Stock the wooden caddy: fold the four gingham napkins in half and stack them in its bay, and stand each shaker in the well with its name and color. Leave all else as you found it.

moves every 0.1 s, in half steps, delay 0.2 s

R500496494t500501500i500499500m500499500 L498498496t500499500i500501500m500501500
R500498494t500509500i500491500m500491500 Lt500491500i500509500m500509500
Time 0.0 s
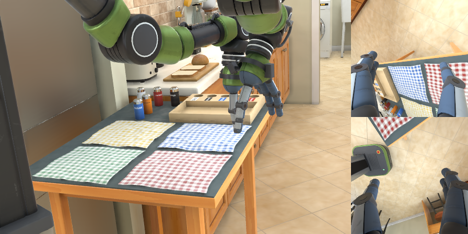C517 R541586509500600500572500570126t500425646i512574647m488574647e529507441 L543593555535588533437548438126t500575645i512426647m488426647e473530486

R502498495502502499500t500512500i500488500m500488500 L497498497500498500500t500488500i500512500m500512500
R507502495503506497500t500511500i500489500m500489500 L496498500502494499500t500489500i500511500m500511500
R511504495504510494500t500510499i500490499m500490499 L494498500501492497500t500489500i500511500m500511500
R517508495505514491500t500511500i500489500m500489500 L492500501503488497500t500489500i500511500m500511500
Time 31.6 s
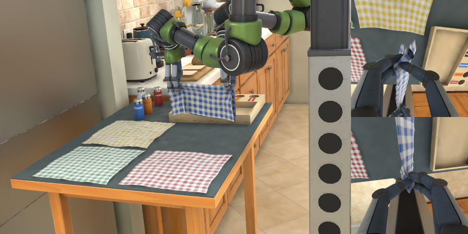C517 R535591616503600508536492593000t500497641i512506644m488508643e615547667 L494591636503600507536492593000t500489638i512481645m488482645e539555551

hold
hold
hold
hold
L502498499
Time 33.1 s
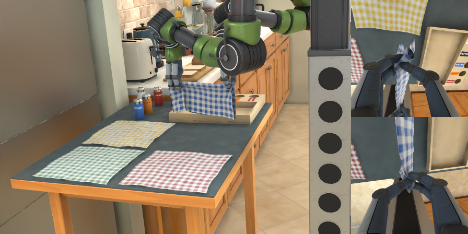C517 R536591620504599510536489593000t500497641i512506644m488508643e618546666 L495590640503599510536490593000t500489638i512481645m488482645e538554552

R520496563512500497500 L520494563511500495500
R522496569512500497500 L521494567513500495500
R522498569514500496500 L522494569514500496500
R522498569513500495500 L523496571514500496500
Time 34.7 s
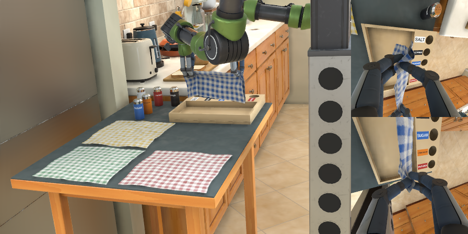C517 R550592666513593533534464587000t500497641i512506644m488508643e628540630 L509591686513593534533464587000t500489638i512480645m488482645e530550574

R516528532506500498500 L514528533
R512522523 L509520522504500500500
R508514514504500498500 L507514512
R505506507 L504506505502500499500
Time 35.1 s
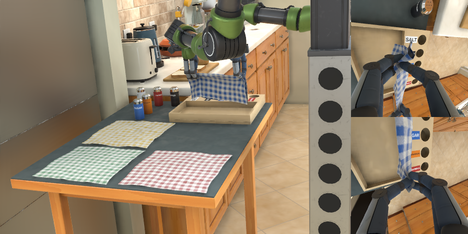C517 R552596673514592536533461586000t500497641i512506644m488508643e625540625 L511594693514592537533461586000t500489638i512480645m488482645e530549577

R503502501 L503502501
hold
hold
hold
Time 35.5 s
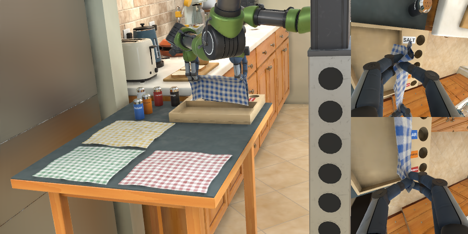C517 R553598675515591538533459585000t500497641i512506644m488508643e624540624 L512596695515591538533460585000t500489638i512480645m488482645e530548578

hold
hold
R500500496 L501500497
R500502496 L500502496
R499508492 L499506492
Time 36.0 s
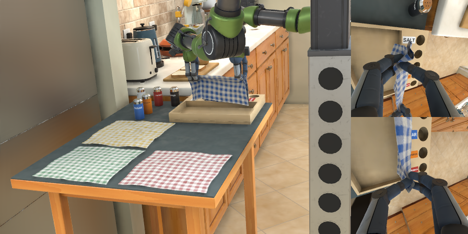C517 R553598675515591538533459585000t500497641i512506644m488508643e624540624 L512597695515591538533459585000t500489638i512480645m488482645e530548578

R498512490 L497510488
R496516484 L496516484
R496518480 L494520481
R492522475 L492524475
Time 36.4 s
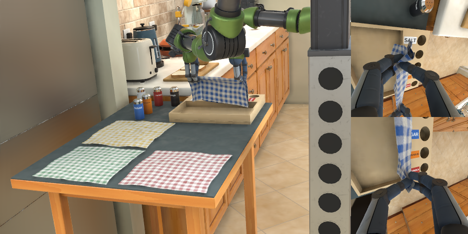C517 R553600674515591538533459585000t500497641i512506644m488508643e625540625 L512598694514591538533459585000t500489638i512480645m488482645e530549577

R492526471 L490526472
R489528468 L489526468
R490528465 L488526466
R490526465 L490526465
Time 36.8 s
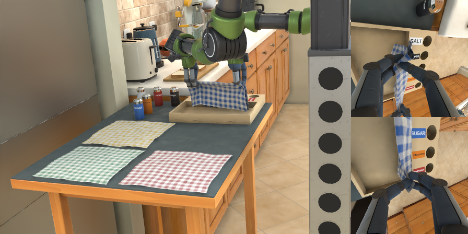C517 R552604670515591538533459585000t500497641i512506644m488508643e627540629 L510602690514591538533459585000t500489638i512480645m488482645e530549575

R489524468497500503500 L489524468498500501500
R490522470 L490522472496500502500
R492522471494500502500 L491522473
R493522473 L493524473494500502500
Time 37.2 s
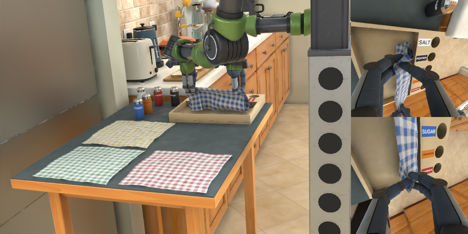C517 R549609665514592537533460585000t500497641i512506644m488508643e630540638 L508607684514592537533460586000t500489638i512480645m488482645e531551571

R494522474494500502500 L493524473
R492522475 L491524473494500502500
R492524475494500502500 L492524475
R492526475494500502500 L492526475494500502500
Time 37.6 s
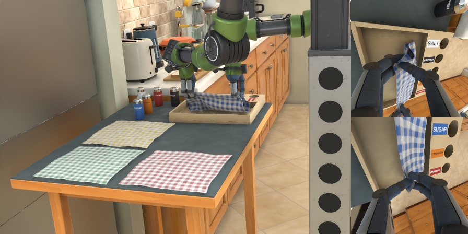C517 R548612660514593535534463586000t500497641i512506644m488508643e630541642 L507611680513593535533463587000t500489638i512480645m488482645e531551569

R492526475494500502500 L493526477
R493526477494500502500 L493526477494500502500
R493526479 L493526479494500502500
R496524480496500502500 L494524481
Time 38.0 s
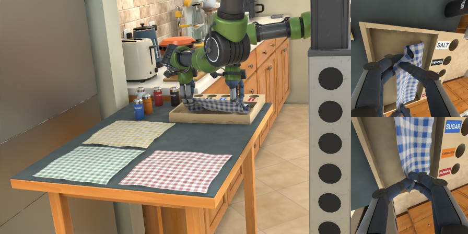C517 R546617657513594532534466587000t500497641i512506644m488508643e629542645 L505616676512594532533465588000t500489638i512480645m488482645e531552568

R495520483496500502500 L495522483496500502500
R496516486496500502500 L496518486496500502500
R497512488496500502500 L498512490
R499510492 L499508492
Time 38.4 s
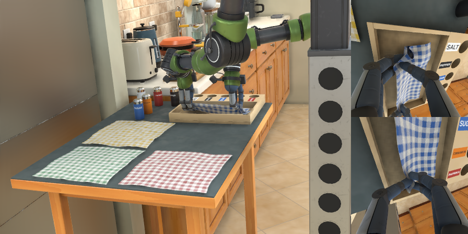C517 R545621654512595530534468588000t500497641i512506644m488508643e628542647 L504620674512595530534468589000t500489638i512480645m488482645e531552567

R500506494
L500502496
hold
R501500497
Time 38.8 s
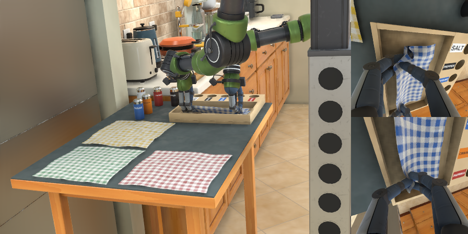C517 R545622653512595529534469589000t500497641i512506644m488508643e628543647 L504621673511595529534469589000t500489638i512480645m488482645e531552567

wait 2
Rt500518489i500484492m500486494 Lt500489491i500519493m500516494
Rt500499499i500501499m500502500 Lt500511502i500506498m500503498
Rt500475504i500522502m500521503 Lt500535507i500490501m500488501
Rt500468505i500523503m500528504 Lt500541508i500483502m500482502
Rt500467504i500528502m500527503 Lt500536506i500481502m500481502
Rt500480502i500517501m500515501 Lt500523501m500489501
